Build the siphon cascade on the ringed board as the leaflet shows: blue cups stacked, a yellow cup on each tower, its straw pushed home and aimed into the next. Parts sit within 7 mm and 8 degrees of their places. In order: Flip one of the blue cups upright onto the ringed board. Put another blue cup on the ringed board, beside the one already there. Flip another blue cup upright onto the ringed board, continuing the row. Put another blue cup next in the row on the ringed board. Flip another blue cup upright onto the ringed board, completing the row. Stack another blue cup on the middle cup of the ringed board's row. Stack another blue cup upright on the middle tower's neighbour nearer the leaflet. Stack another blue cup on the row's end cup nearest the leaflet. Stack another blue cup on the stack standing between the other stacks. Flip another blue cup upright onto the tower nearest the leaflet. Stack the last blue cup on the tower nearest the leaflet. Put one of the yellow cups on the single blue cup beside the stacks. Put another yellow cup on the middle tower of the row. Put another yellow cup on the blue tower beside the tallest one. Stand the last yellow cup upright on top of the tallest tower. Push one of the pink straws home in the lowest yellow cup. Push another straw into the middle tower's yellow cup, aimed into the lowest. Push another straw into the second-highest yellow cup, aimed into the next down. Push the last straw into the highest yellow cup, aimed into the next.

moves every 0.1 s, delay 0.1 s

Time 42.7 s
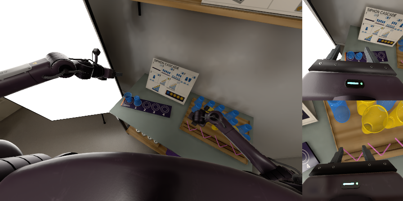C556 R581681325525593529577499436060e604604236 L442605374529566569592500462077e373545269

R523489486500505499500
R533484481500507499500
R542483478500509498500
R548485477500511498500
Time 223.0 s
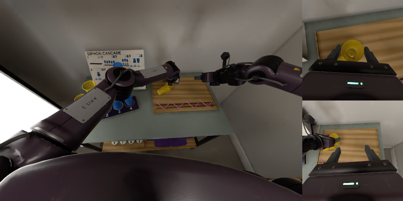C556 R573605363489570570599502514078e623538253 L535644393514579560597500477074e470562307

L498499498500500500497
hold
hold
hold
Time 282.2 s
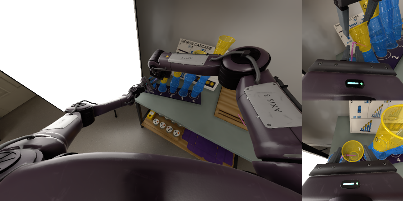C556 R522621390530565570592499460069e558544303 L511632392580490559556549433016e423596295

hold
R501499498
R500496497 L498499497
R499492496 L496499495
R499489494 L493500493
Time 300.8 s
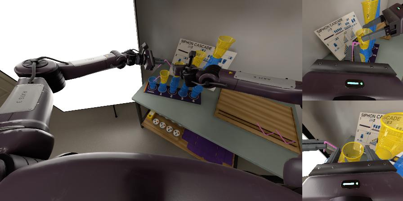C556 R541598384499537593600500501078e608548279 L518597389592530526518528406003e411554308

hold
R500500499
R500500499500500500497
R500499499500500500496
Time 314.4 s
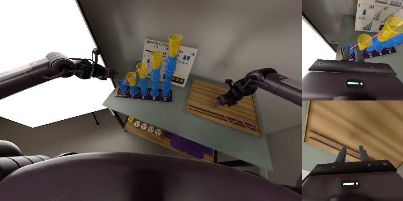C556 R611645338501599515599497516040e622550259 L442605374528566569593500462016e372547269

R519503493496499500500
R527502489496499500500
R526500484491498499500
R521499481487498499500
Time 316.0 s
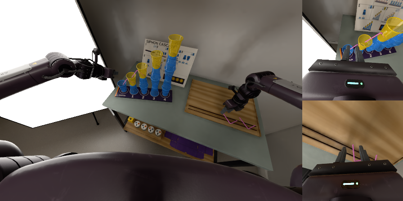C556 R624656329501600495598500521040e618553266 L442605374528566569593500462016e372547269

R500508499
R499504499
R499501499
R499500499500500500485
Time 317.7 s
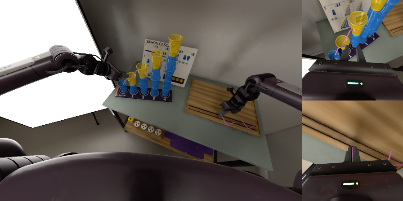C556 R612653323489599494599512512004e621553261 L463601363554569548563506422022e374545273

R445496477496511518500e505501487 L541485477504530498500e510492516
R445488480494512520500 L540484477505529497500
R446478484493513522500 L540483476506528496500
R450470489492513522500 L539483475507528495500
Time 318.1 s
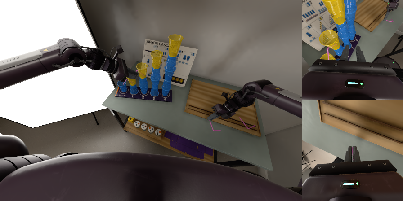C556 R588650315461592492592539494004e624554254 L481595353572565524523511403022e378543280

R455462493491513522500 L539482475508528493500
R459456497490512522500 L539482475508527492500
R463452500489510521500 L538481475508526491500
R466449503490509519500 L538481475509525489500
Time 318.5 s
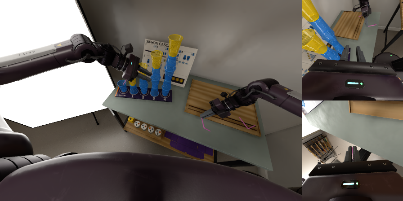C556 R569633312432573490572563471004e625554249 L499587343583555498483522404022e384541288

R469448506491507516500 L537481476509525487500
R471447508492506514500 L537480475510524486500e524498521
R475446510493504513500 L536480476510523485500e527500521
R478446510494503511500e498493506 L535480476510523483500
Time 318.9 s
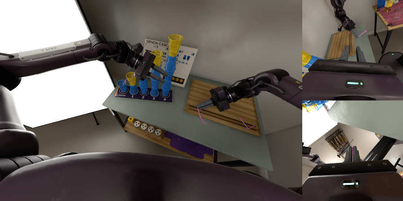C556 R556610316416554490552572455004e626553247 L516578332587541473456542421022e393541296

R479447511495503509500 L534481476509522481500
R480448513495503507500 L533481477509521480500
R483451512496502506500 L527483480509519480500
R485456510497502506500 L520486484508516480500
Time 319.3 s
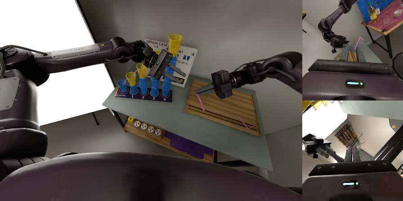C556 R547587321410542490541574447004e625551249 L531570322583522448448566445022e406544305

R488468507498501505500 L512491489505511485500
R492480504498501503500 L506495493503507490500
R496490501 L502497496
R498497499500500500500
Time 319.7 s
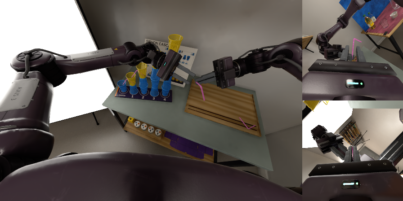C556 R543575324407537490536575444004e624550252 L536567318577510437455579458022e414549309

L498499499500500500500
hold
hold
R498499499
hold
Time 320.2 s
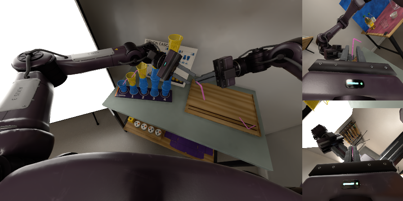C556 R543575324408537490536575444004e624550252 L536567318577510437455579458022e415549310

hold
L498499498
hold
hold
hold
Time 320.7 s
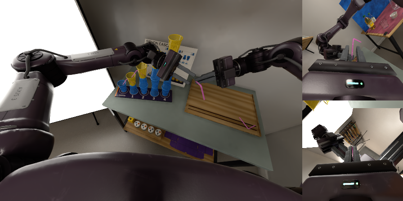C556 R543575324408537490536575444004e624550252 L536567318577510437455579458022e414549310

L501500496500499499500
L504500493500499498500
L507501490500499498500
L510501489499499498500
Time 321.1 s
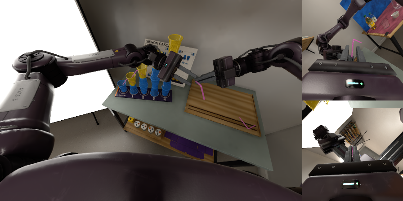C556 R543575324408537490536575444004e624550252 L537567317578509438457580457022e414550310

L510501489499499498500
L508500491
L505500494
L502500496
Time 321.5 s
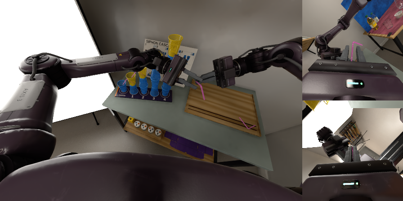C556 R543575324408537490536575444004e624550252 L542568313579506439459580456022e416552310

hold
hold
L499499499500500500478
L499499499
hold
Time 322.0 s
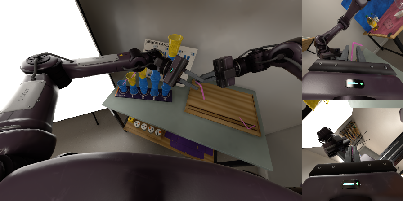C556 R543575324408537490536575444004e624550252 L543568312579506439459580456022e416552310

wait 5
R499499499500500500517
hold
hold
hold
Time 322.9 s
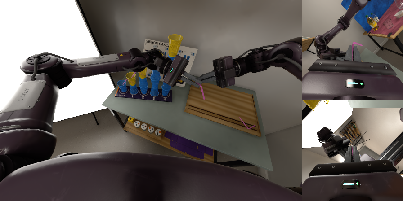C556 R543575324407536489536575444004e624550252 L543568312579507439459580456003e417552310

hold
hold
R500499498 L497499501500499500500
R502498499 L495499503500498501500
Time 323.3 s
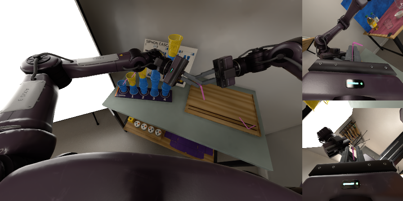C556 R543575324407536490536575444021e624550252 L543568312579507438459580456003e416552310

R507496500 L491498507499496502500
R514492501 L486498512498493502500
R509483505501501500500 L482498515497491502500
R493470512503501499500 L480499517497490503500
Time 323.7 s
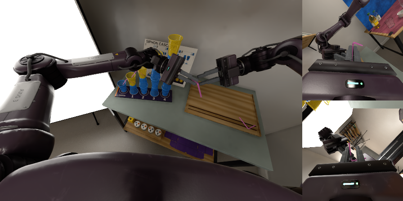C556 R547574325407536490536575444021e624549252 L539567316582508444460578452003e412552309

R479461516505501499540 L478499519497489503500
R473457518505502499540 L477499520496489503500
R472457518505503499540 L477499518496489503500
R472458518505503498540 L478499518496489503500
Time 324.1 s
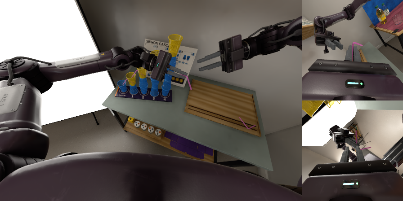C556 R541558332408538494535578448021e622546259 L530567325590509457465573442003e402552304

R471459519506503498540 L478500518496489502500
R468460519508503498535e485482524 L478500519496489502500
R466462519510504497500 L477500519496489502500
R464465519513506496500 L477499519496489501500
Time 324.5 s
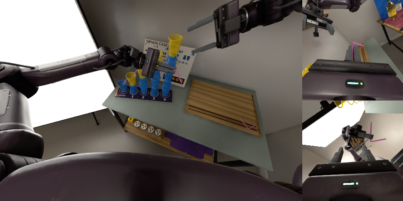C556 R529540341409541501536581454061e616539269 L521568333596510473473568432003e394552297

R462469519517507495500 L477499518496489501500
R460473519519508493500 L478500518496489501500
R459477518521509491500 L478500519495489501500
R459482517524510488500 L478500520495489501500
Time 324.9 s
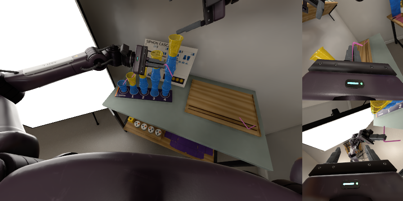C556 R512526350414546520539587470078e608531277 L511568342599511489484563424003e387552291

R460487517525511486500 L478500519496489501500
R461491515525511484500 L478500519496489500500
R464496514525511481500 L478500519496488500500
R469502515525511478500e462467507 L478500520495488500500
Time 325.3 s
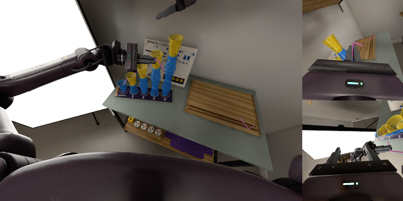C556 R494520358429550550555584494078e597520283 L501568351599512505497557418003e382553285

R476509515523512476500 L479500520495489500500
R485517515522512475500 L479500520496489499500
R497527515520512475500 L479500521496488499500
R510537513517512475500 L480501522496488499500
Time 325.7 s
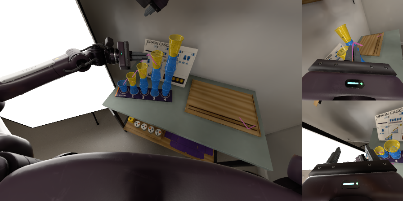C556 R483524365457548577581559508078e580507285 L492568361597512521512551415003e379553281

R521543511513511477500 L482502522496488499500
R527544509510509481500e487502506 L483502522495487499500
R530545508508507484500e490505506 L485502523496487498500
R531545507506507484500 L487504525496487498500
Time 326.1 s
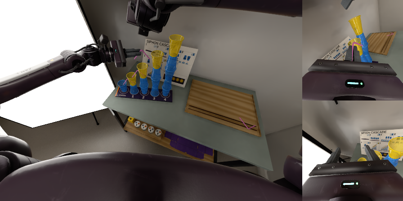C556 R490542371486540591596527503078e571505287 L483570371592512538529545415003e378553278

R528543506505507485500 L491507523496489498500
R526539506505507487500 L497509517497491498500
R520531505503506490500 L503509509499494499500
R511521504501503495500 L506507502
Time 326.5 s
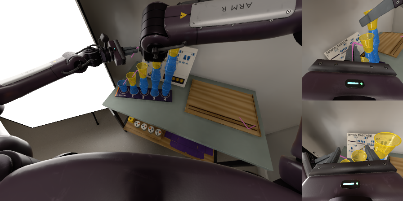C556 R502560374504533594600505494078e567509291 L479572381585512552544539419003e379555280

R505511502 L506504498500499500500
hold
R501500498
hold
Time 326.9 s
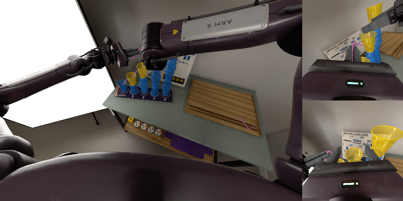C556 R505567376508532595600500492078e565511293 L480575382583512554546538420003e379556281

hold
hold
hold
R502499498 L503499499
